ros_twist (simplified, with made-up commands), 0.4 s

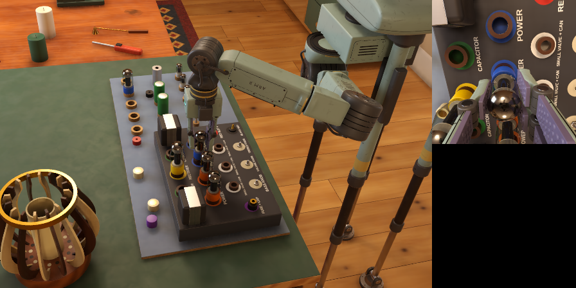R 632 183 128, 0 0 -100, -100 7 0, 30. Base. Camera 881 1125 952, -22 -73 -65, -97 24 6

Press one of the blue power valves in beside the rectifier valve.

twist: {linear: {x: 0.000, y: -0.001, z: -0.025}, angular: {x: 0.00, y: 0.00, z: 0.00}}
gripper: {position: 0.000}
cmd_vel: {linear: {x: 0.000, y: 0.000}, angular: {z: 0.000}}
